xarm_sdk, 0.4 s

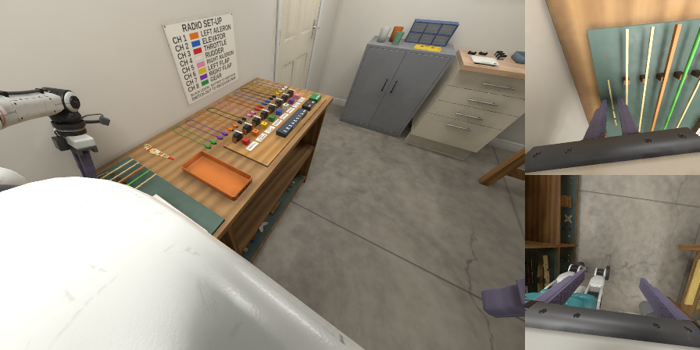R 296 -225 269, 0 0 -100, 0 -100 0, 128. L 123 770 32, -34 -2 -94, 8 -100 0, 24. Base. Head 34 49. Camera 135 44 503, 55 37 -75, 56 -83 0
right.set_servo_cartesian([296.5, -225.1, 268.7, -179.8, 0.0, 0.0])
right.set_gripper_position(850)
left.set_servo_cartesian([123.4, 770.4, 31.8, -179.8, 20.1, 4.7])
left.set_gripper_position(158)
base.move(0.0, 0.0, 0.0)
head.move(34.3, 48.7)

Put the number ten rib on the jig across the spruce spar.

right.set_servo_cartesian([296.6, -225.1, 268.7, -179.8, 0.0, 0.0])
left.set_servo_cartesian([122.8, 770.7, 31.9, -179.7, 20.1, 4.8])
left.set_gripper_position(0)
base.move(-0.1, 0.0, 0.0)
